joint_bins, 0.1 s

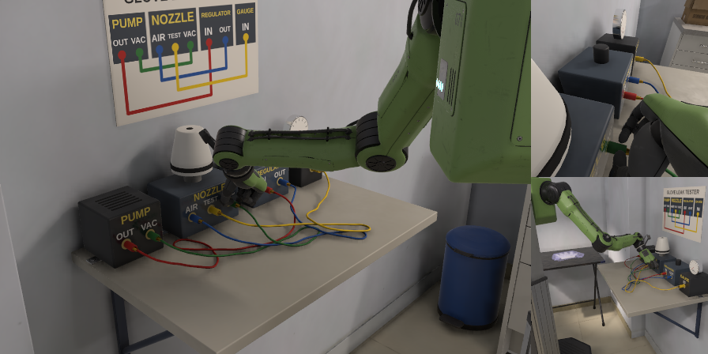R joints 8 38 78 -89 138, 429 -563 44, 41 -22 -89, -68 -72 -13, 6, tips 16 32 106, 18 60 108, 7 45 63, -10 43 56. Torso joints 855. Base. Camera 280 576 570, 6 -93 -37, -100 -6 -1

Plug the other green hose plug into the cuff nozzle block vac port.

122 131 145 114 132 47 128 122 129 127 136 128 128 127 132 128 126 131 128 128 128 128
